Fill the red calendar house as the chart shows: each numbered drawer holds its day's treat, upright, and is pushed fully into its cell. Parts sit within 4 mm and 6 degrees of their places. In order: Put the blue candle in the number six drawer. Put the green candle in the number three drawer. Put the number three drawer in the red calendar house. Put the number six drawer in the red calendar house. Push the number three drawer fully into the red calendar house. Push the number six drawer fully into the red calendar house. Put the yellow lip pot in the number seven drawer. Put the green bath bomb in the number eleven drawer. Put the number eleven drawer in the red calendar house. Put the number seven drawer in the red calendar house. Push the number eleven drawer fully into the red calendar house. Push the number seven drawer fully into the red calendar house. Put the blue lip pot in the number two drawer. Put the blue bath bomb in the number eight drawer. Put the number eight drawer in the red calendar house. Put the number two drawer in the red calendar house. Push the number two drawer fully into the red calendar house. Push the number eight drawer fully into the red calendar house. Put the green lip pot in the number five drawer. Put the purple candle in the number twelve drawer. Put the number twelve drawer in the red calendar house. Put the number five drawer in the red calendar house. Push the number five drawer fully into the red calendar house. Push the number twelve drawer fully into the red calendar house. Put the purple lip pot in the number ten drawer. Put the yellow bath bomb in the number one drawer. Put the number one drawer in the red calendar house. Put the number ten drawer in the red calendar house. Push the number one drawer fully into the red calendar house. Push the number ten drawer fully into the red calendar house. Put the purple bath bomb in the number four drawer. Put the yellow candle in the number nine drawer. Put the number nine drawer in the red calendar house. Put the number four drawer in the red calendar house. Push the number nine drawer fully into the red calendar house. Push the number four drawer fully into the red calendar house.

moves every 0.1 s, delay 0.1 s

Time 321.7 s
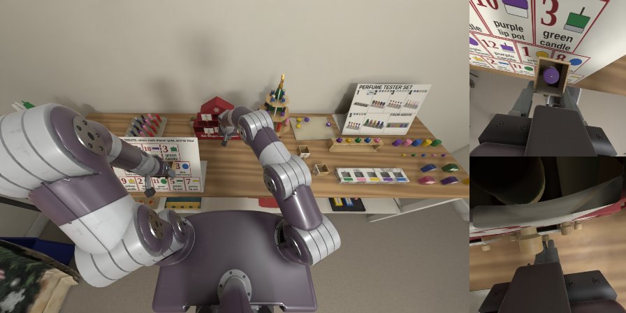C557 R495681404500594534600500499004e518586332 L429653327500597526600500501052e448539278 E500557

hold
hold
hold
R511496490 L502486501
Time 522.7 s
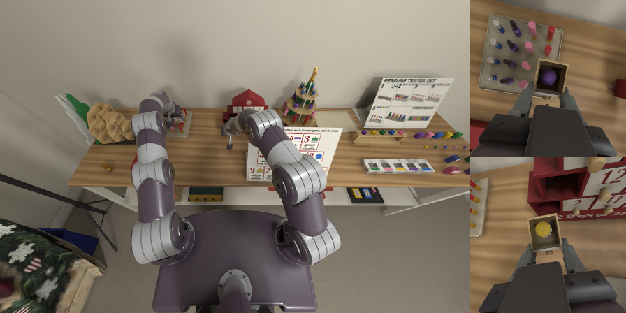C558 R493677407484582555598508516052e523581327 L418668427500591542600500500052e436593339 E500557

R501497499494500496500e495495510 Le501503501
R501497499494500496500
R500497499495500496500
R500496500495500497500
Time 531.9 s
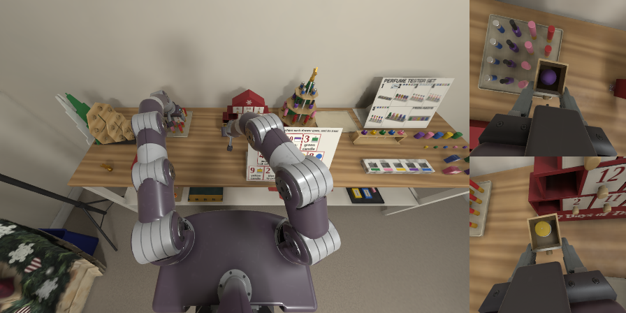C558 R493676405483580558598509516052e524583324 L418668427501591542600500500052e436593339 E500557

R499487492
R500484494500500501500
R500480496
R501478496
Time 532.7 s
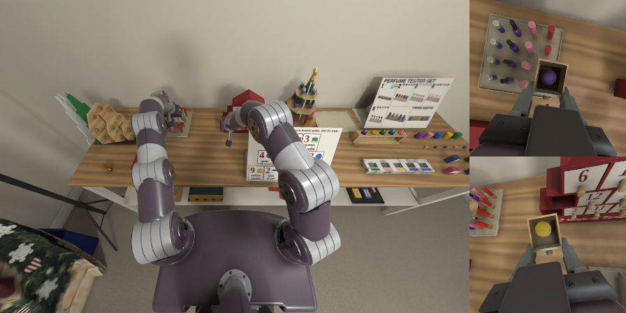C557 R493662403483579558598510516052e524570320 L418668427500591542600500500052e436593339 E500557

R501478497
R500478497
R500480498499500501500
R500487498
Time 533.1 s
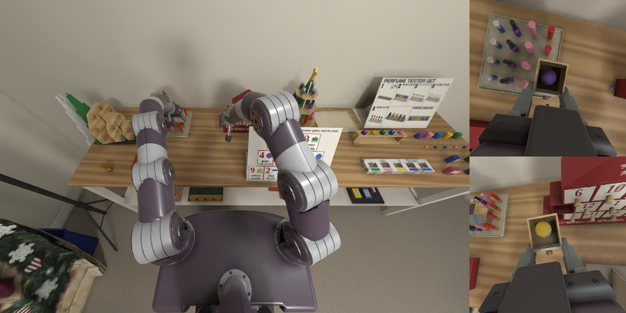C557 R492651402483579558598510516052e525562318 L418668427500591542600500500052e436593339 E500557

R501495499
hold
hold
hold
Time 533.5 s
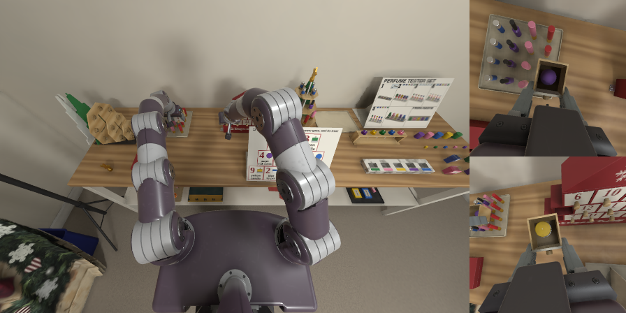C558 R492650402482580557598511516052e525560318 L418668427500591542600500500052e436594339 E500557

R501490499
R501481499
R501477499501500500500
R501477499
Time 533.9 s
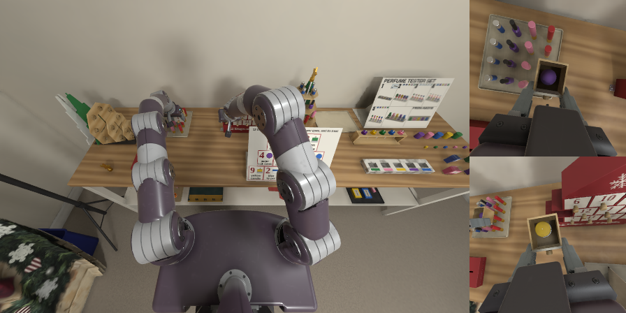C558 R492645402482580558598510516052e526558317 L418668427500591542600500500052e436593339 E500557

R501478500
R501477500
R501477500500499501500
R501477500
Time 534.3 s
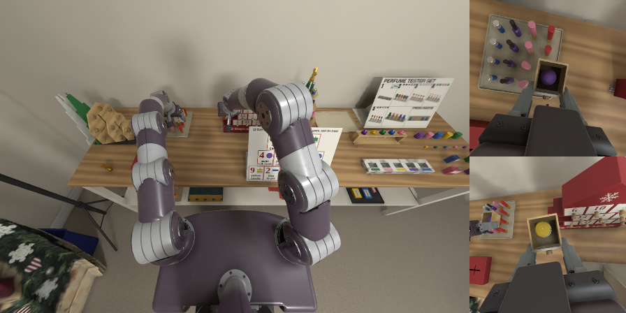C558 R492635403482579558598510516052e527554314 L418668427500591542600500500052e436594339 E500557

R501477500
R501477500
R501477500
R501480499
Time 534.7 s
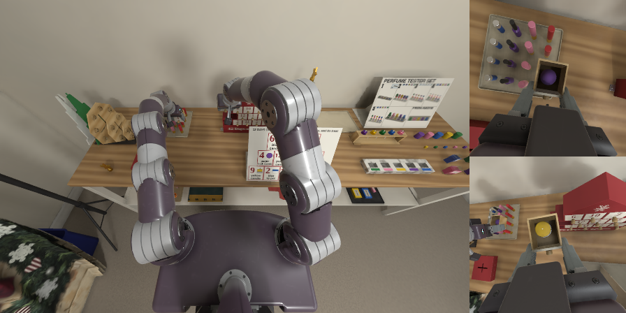C557 R492626403481579558598511517052e529551311 L418668427500591542600500500052e436594339 E500557

R502487499501500500500
R501494499
hold
R501499499
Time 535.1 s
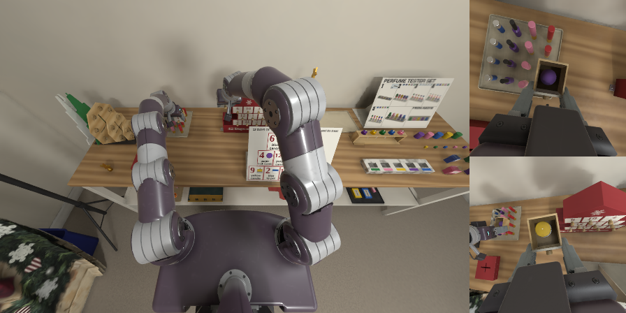C557 R492622403481579558598511517052e530549310 L418668427500591542600500500052e436594339 E500557

hold
hold
hold
R501499499500501500500
R501499500
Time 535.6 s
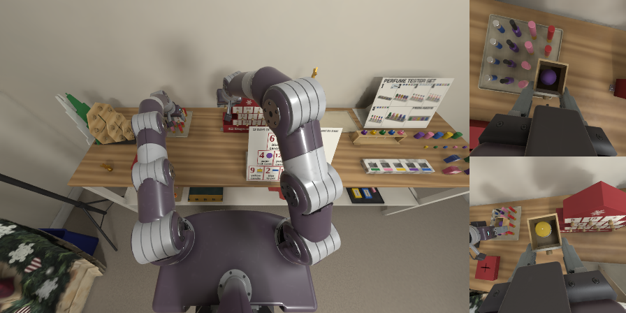C557 R492622403481579558598511517052e530549310 L418668427500591542600500500052e436594339 E500557

R501498500498501498500
R501498499496500497500
R501498499
hold
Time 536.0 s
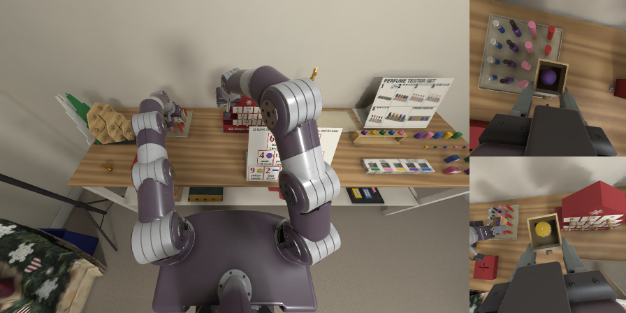C557 R492622404484582555598509516052e529550311 L418668427500591542600500500052e436594339 E500557

hold
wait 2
R501500499502500502500
R501500498504500503500
R501499498501500501500
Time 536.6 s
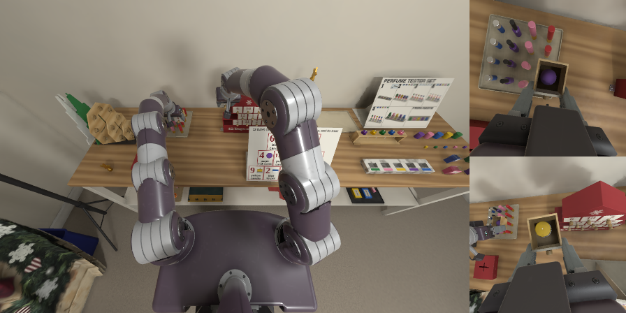C558 R492622404483581556598509516052e529550311 L418668427500591542600500500052e436594339 E500557

R501498498497500498500
hold
hold
hold
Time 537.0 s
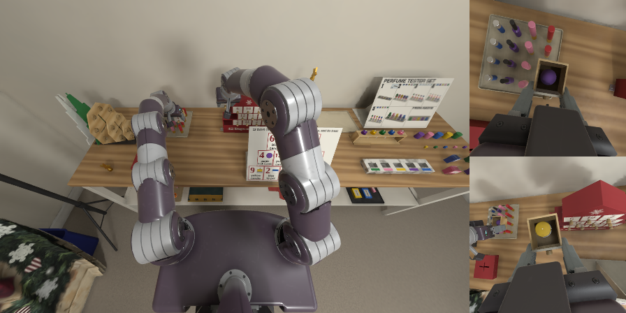C557 R492622404483582555598509516052e529551311 L418667427500591542600500500052e436594339 E500557

hold
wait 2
R501499499502500501500
R501500499503500502500
R501500499503500501500
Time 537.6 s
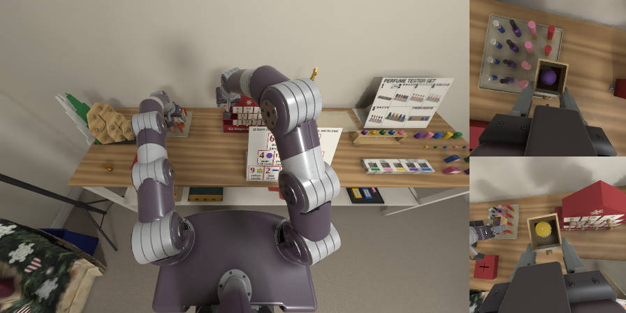C558 R492622404483581556598509516052e529550311 L418668427500591542600500500052e436594339 E500557

hold
R501498499499501499500
R501498499497500498500
R501498499497500498500
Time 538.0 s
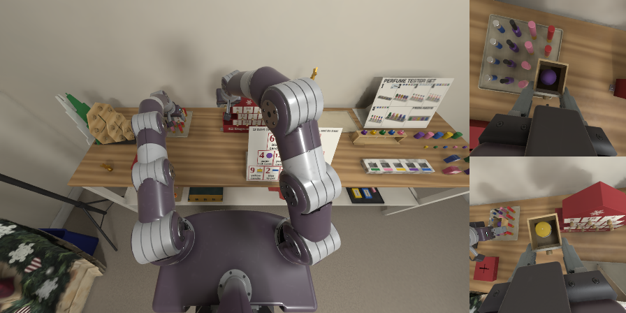C557 R492622404483580558598509516052e529550310 L418668427500591542600500500052e436594339 E500557

hold
hold
R501499499
hold
hold
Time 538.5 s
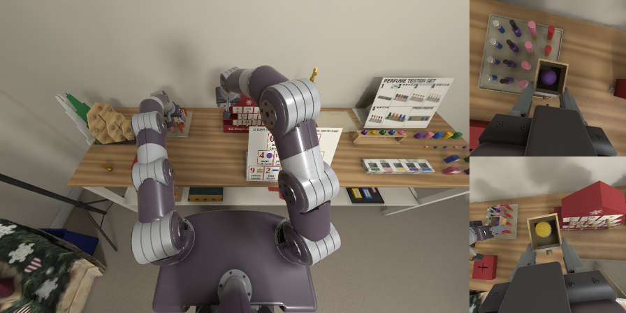C557 R492622404485582555598508516052e528551311 L418668427500591542600500500052e436593339 E500557

R501500498503500502500
R501500498504500503500
R502500498504500503500
R502499498
